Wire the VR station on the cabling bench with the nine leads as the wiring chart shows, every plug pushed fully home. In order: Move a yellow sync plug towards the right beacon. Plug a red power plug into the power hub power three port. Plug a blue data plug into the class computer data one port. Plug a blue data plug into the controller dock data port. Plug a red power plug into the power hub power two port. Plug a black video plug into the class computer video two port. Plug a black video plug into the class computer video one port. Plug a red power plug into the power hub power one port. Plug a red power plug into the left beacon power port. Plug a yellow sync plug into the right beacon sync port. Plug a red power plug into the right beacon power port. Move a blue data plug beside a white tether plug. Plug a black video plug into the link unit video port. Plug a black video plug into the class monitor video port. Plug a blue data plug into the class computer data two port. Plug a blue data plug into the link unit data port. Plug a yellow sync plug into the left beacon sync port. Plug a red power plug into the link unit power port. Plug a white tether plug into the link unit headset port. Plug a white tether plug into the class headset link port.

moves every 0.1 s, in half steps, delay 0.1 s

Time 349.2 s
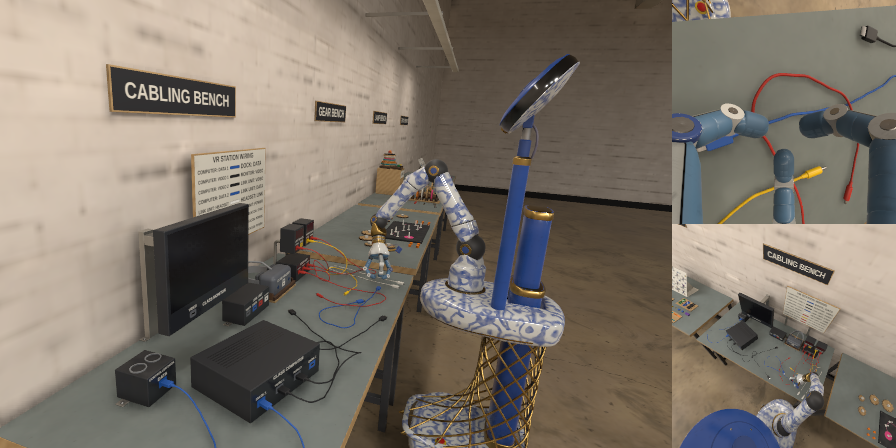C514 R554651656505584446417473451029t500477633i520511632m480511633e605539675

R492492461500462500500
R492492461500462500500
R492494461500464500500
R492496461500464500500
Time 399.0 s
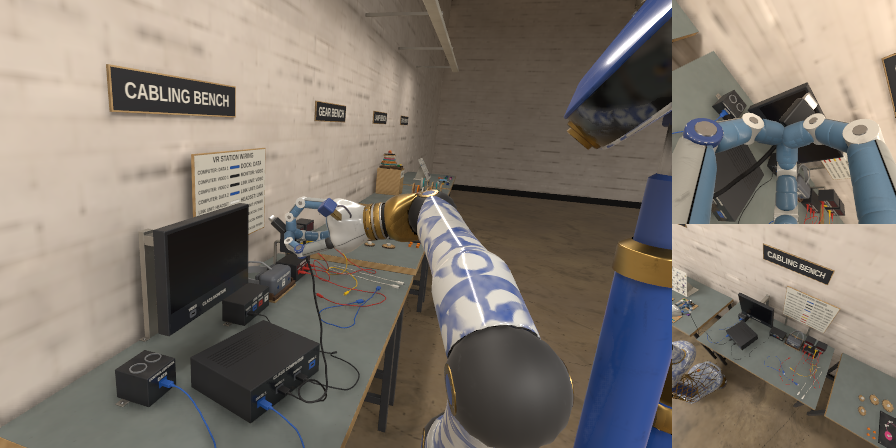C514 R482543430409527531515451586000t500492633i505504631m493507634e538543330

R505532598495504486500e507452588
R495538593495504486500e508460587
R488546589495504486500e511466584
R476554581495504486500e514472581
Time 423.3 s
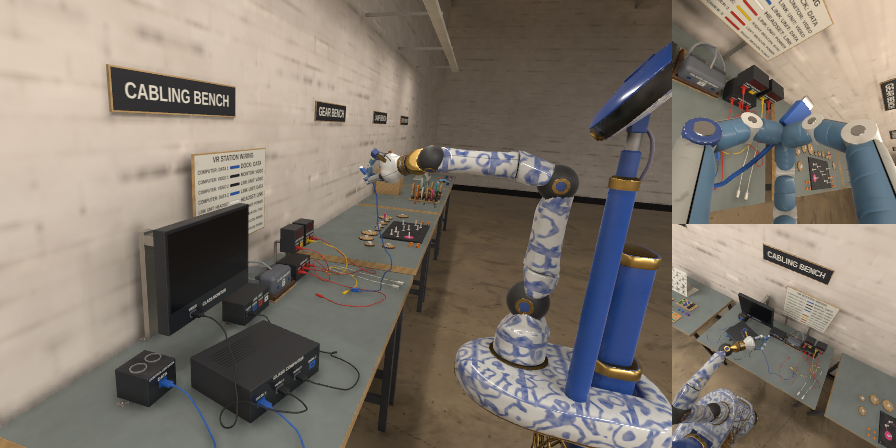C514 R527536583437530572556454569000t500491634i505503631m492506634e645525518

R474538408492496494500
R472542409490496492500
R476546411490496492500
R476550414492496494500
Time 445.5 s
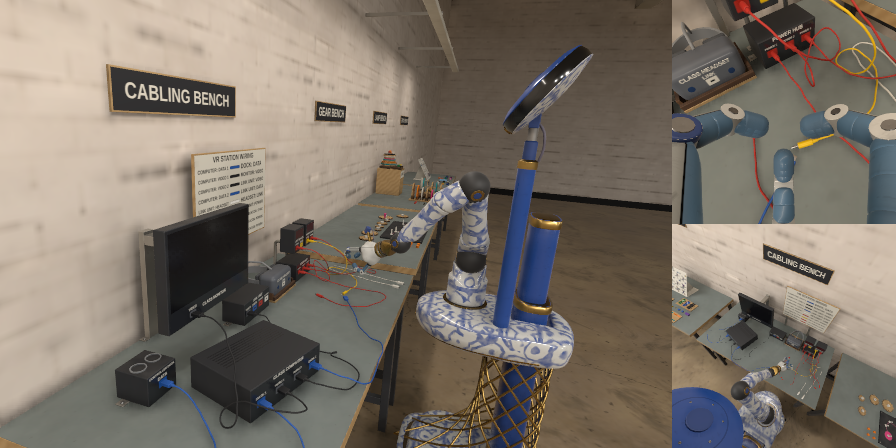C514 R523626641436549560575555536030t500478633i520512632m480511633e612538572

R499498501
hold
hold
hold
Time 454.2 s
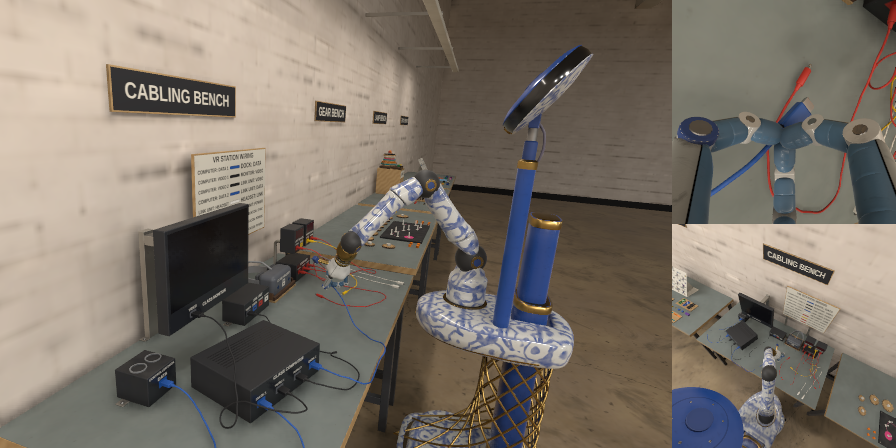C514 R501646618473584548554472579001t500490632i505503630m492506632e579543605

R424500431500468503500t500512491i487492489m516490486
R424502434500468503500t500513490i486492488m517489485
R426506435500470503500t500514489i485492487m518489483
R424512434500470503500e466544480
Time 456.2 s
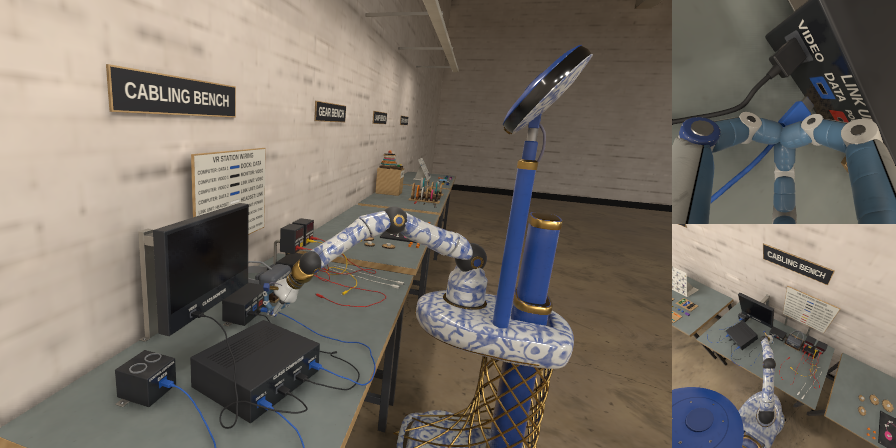C514 R451659585443580520497474596000t500490633i504502631m492505633e555575600

R491500505494498508500
R490500507
R493500504
hold
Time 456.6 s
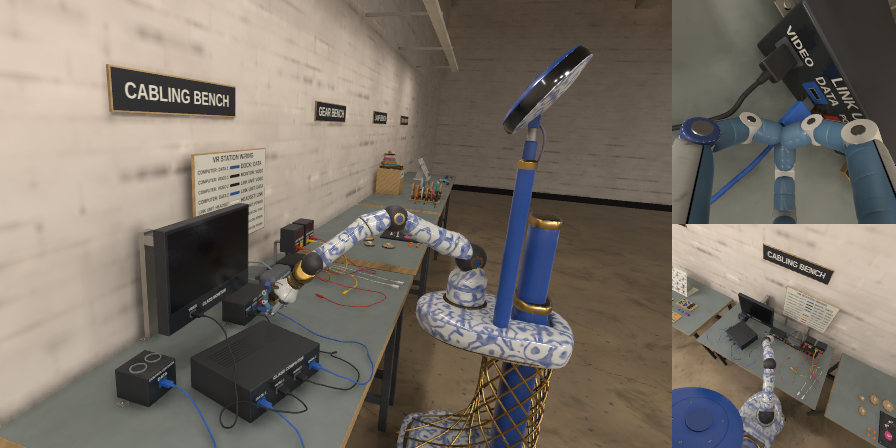C514 R449659586439577517497477597000t500491633i504502631m492506633e555573601

hold
hold
hold
hold
R493500501499504496500
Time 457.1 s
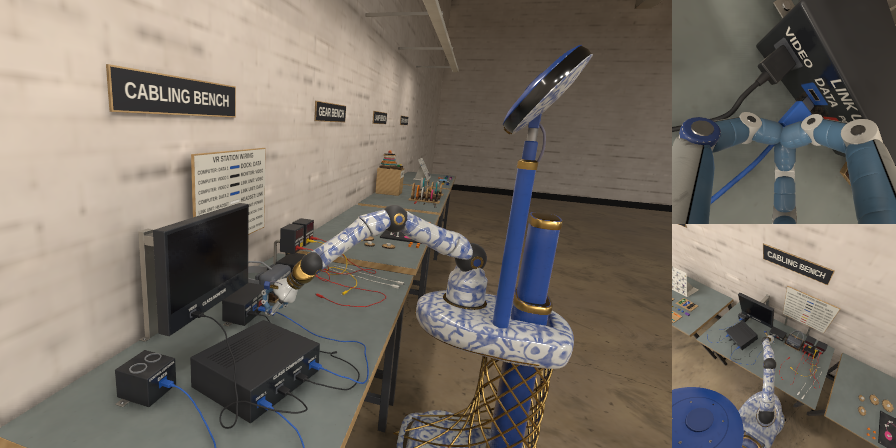C514 R449659586439577517497477597000t500491633i504502631m492506633e555574601

R489500502496508493500
R487500504497506494500
R490498504
R491498502
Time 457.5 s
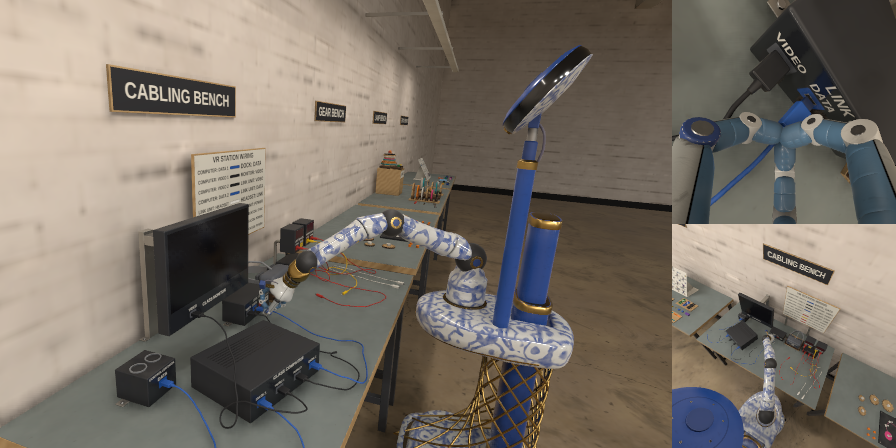C514 R447659586443580518500478598000t500491633i504502631m492506633e553578602

R490500504
Rt500519484i479488479m524485475
Rt500521481i477487475m526484471
Rt500523479i476486472m528483467
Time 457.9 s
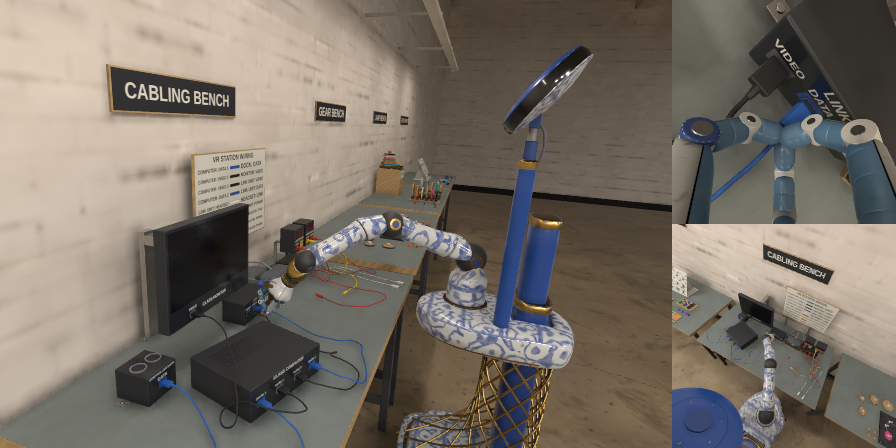C514 R446659586443580518499478598000t500491633i504502631m492505633e553580602

hold
R494500505
R491500508
R488500508
R485498511
R484500512
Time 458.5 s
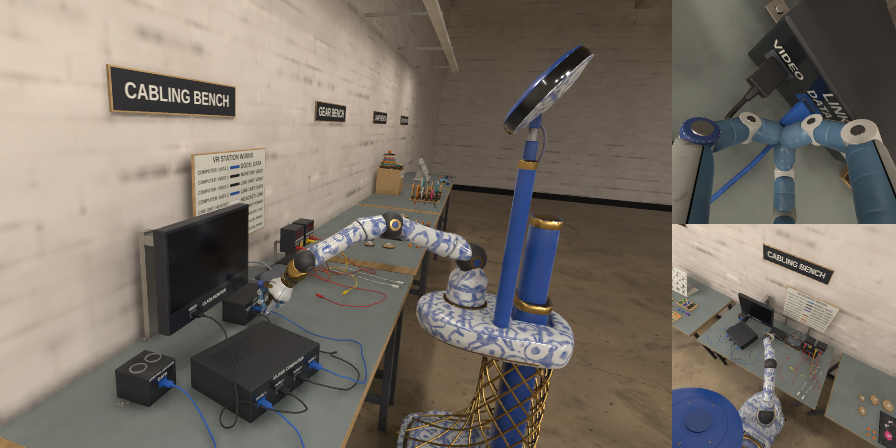C514 R445659586443580517499478598000t500490633i504502631m492505633e552580602

R485502511
hold
hold
hold
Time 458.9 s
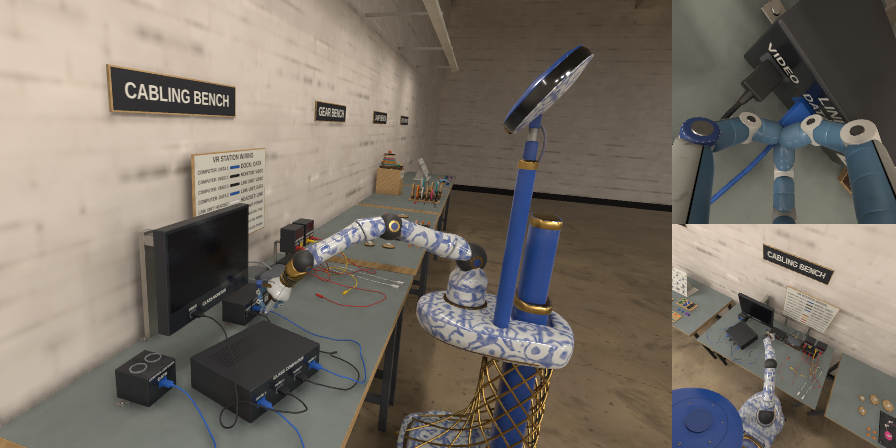C514 R444659587443580518499478598000t500490633i504502630m491505633e552582603

R491498508
hold
R493498507
R498500504i476486472
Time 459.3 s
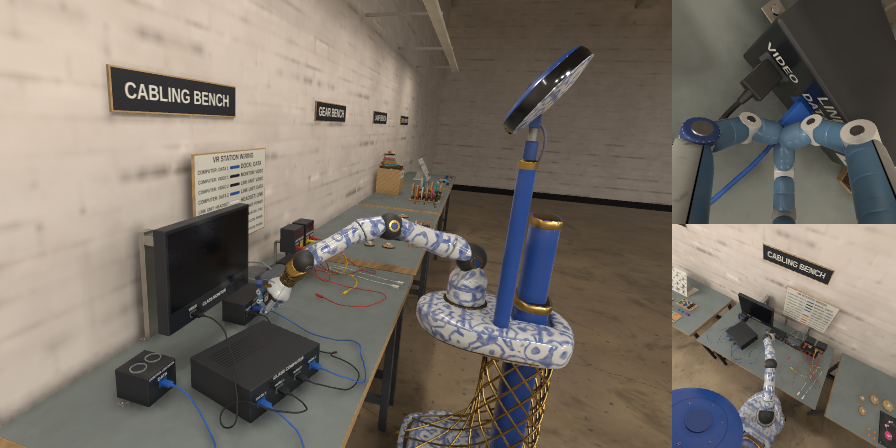C514 R444659587443580517499478598000t500490633i504502630m491505633e552581603

R503500500
R504500499
Rt500522480i477486474m527484469
Rt500519484i480488480m524486475
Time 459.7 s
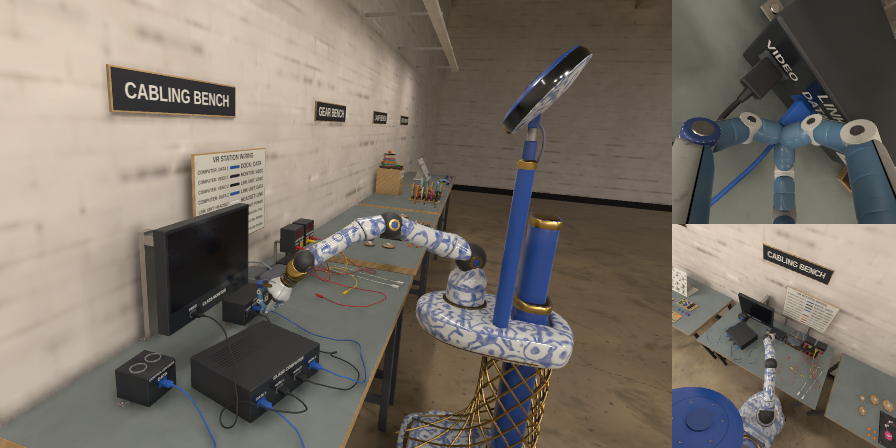C514 R445659587443580518500478598000t500491633i504502631m492505634e552580603

Rm524486476
hold
Rt500518485i481489481m523486477
R503500500
R506500497t500519484i480488479m524485475
R512500495t500521481i477487475m526484471
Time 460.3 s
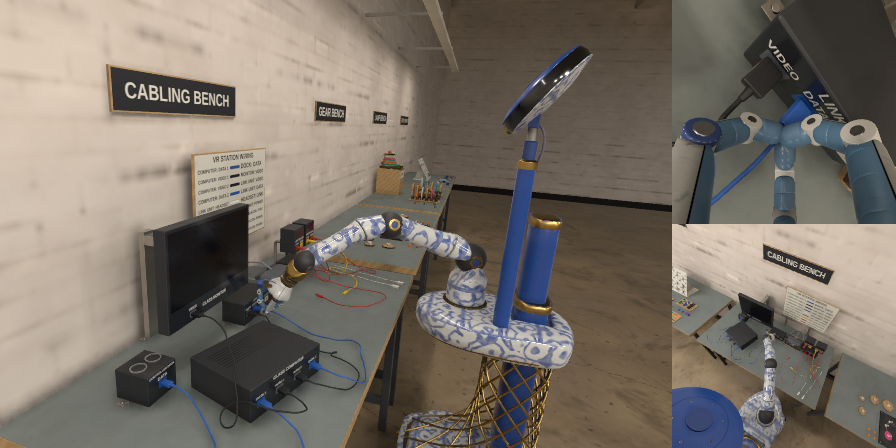C514 R445659587443580518500478598000t500491634i504503631m492506634e552580603

R520498493t500523479i475486472m528483467
R522498491t500524477i474485469m529482464
hold
Rt500522479i475485472m528482467
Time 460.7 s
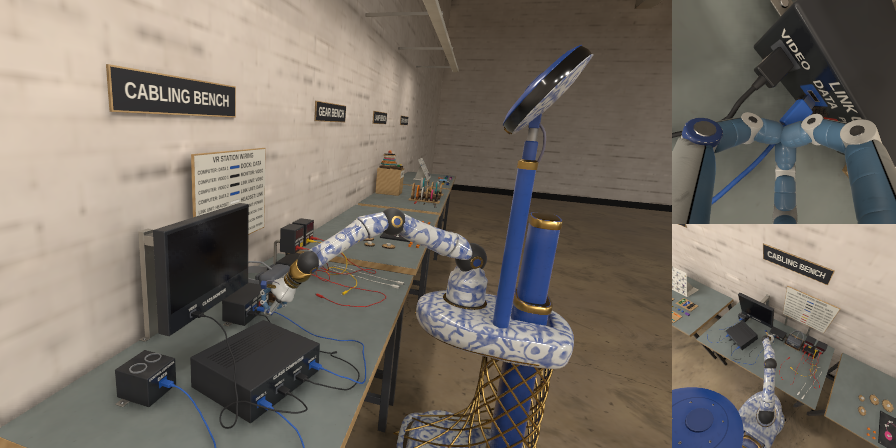C514 R448659585443580518499478598000t500491634i504503632m492506634e554577602

R500500500499500499500t500519483i478487478m524484474
Rt500518484i480488480m523485476
hold
R503498500500500503500
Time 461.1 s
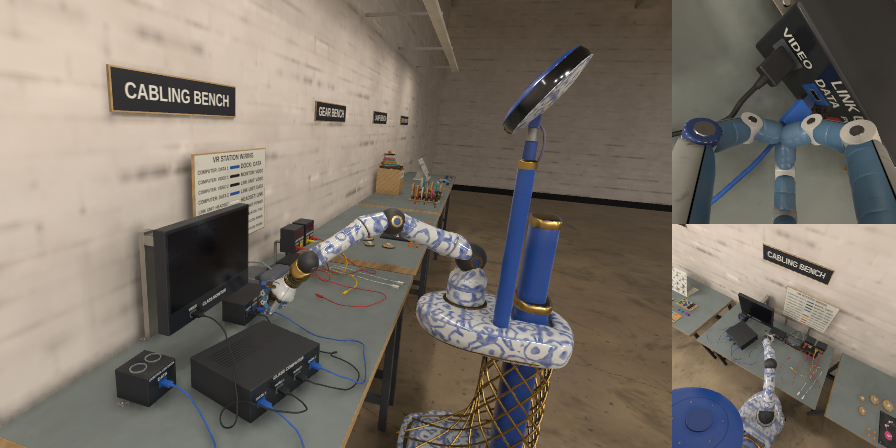C514 R448659585443580517499479598000t500491634i504503632m492506635e554577602

R510496496500500506500e511480485
R512496495500502506500
R504498499
R497500503
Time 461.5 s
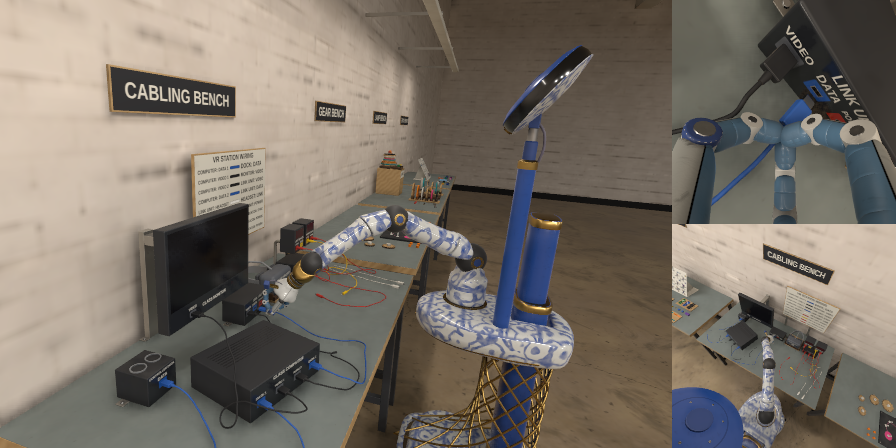C514 R450659585440578517501479598000t500491634i504503632m492506635e555574600

hold
hold
hold
R496500501501498501500
R490500504503498503500
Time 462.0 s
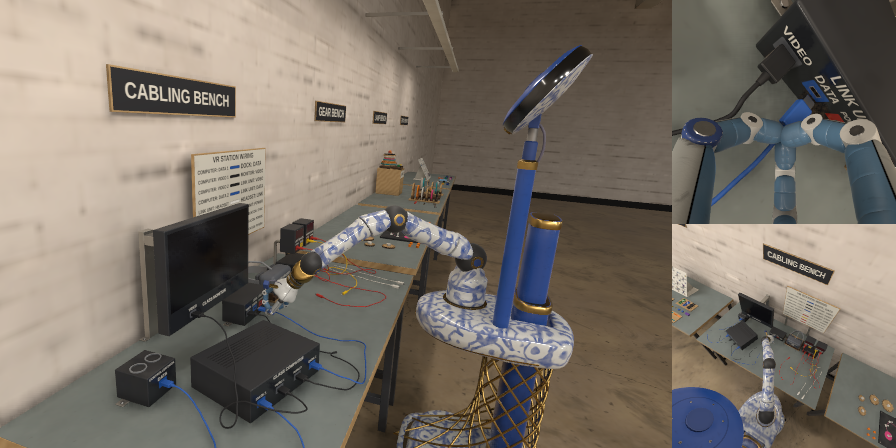C514 R449659585441578518501479598000t500491634i504503632m492506635e555574600

R487500504501498504500
R488498505
R491498505
R491500502
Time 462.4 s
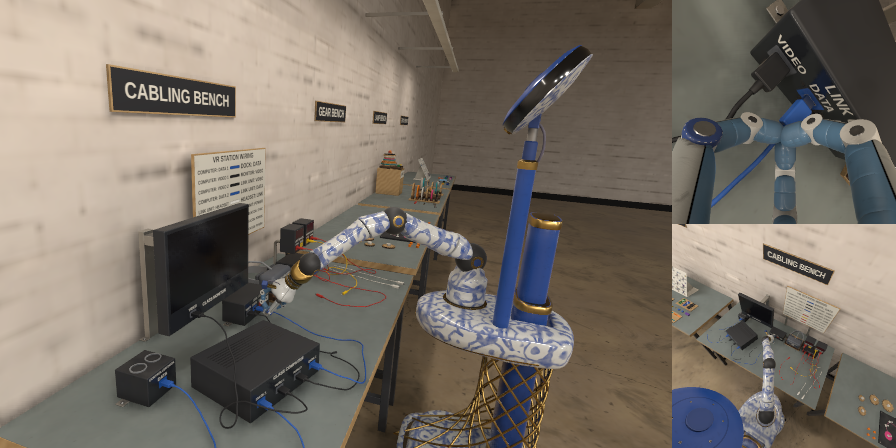C514 R447659586439577517500478598000t500491634i504503632m492506635e555576600

Rt500520482i478487476m525484472
Rt500522479i476486472m527483468
Rt500524477i474485469m529482464
hold
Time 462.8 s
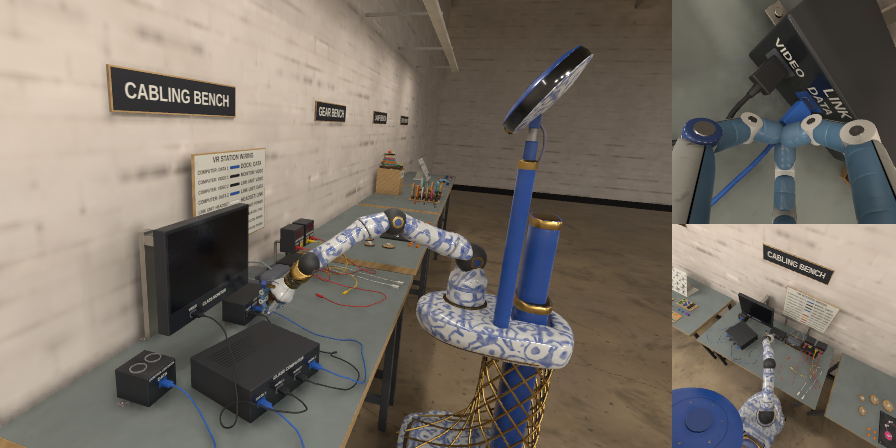C514 R446659586439577517500478598000t500491634i504503632m492506634e554576600

R496500504
R491500505
R488498508
R487498509
R484498509
R484500509
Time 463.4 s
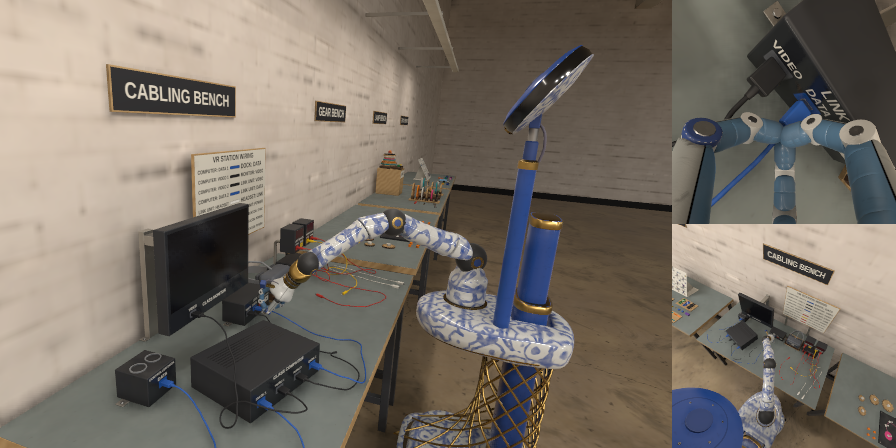C514 R446659586439577517500478598000t500491634i504502632m492506634e554577601

hold
hold
hold
R491500508
hold
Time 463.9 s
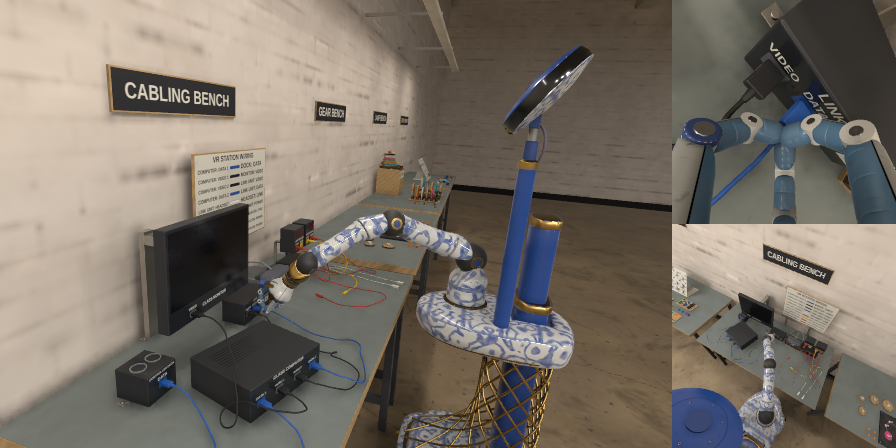C514 R445659586439577517500478598000t500491634i504502632m492506634e553578601

hold
hold
R497498503
R503498500
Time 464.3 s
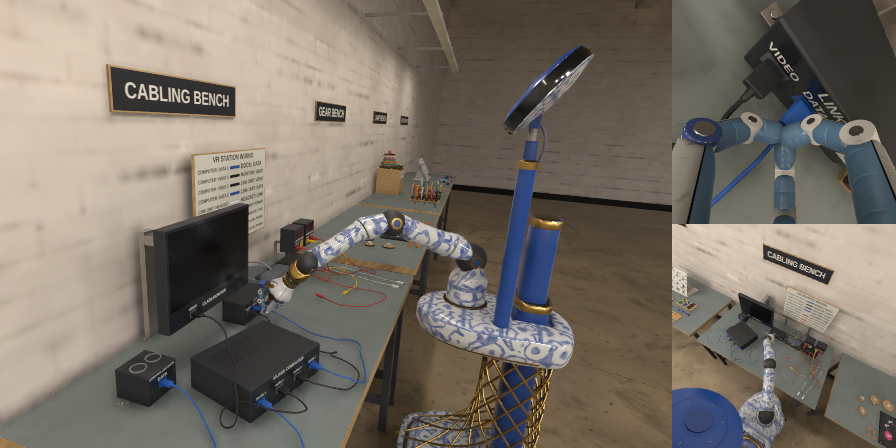C514 R445659586439577517500478598000t500491634i504502632m492506634e553578601

R504500499
Rt500523479i475485471m528483467
Rt500520482i478487477m525484473
Rt500522481i477486474m527483470
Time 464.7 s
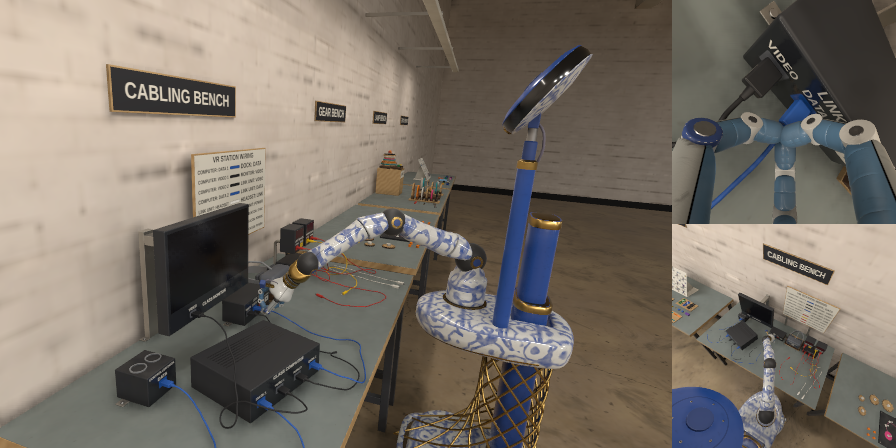C514 R445659587438577517500478598000t500491635i504503632m492506635e554577601

Rt500522480i476486473m527483469
R500498500t500515486i483490482m520487478
R496498501t500501495i499499494m505496491
Rt500490499i512507500m492503497
R501494499t500488500i513508501m490505498
R519476494t500490500m489505500
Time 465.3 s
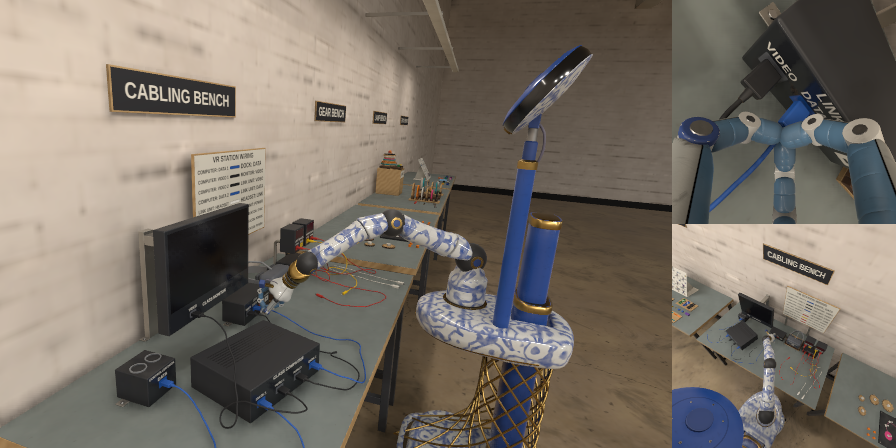C514 R445659587439577517500478598003t500489632i506503629m491506632e554578601

R535456491t500496499m495503501
R549436486m499501501
R558422480t500501500
R562416476
